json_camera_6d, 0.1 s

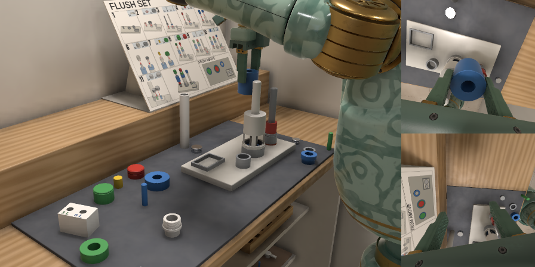R 181 -300 1228, 0 93 37, 94 13 -33, 68. L 119 -144 1062, -1 93 38, 61 -29 74, 49. Base. Camera 483, 1 -93 -38
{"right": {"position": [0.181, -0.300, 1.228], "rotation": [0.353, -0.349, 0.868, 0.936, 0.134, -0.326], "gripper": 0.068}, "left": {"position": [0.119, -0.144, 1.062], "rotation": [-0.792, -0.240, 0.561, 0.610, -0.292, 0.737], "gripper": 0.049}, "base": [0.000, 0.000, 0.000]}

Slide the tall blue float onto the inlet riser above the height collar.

{"right": {"position": [0.181, -0.300, 1.228], "rotation": [0.353, -0.349, 0.868, 0.936, 0.135, -0.326], "gripper": 0.068}, "left": {"position": [0.161, -0.176, 1.066], "rotation": [-0.792, -0.238, 0.563, 0.611, -0.295, 0.735], "gripper": 0.039}, "base": [0.000, 0.000, 0.000]}
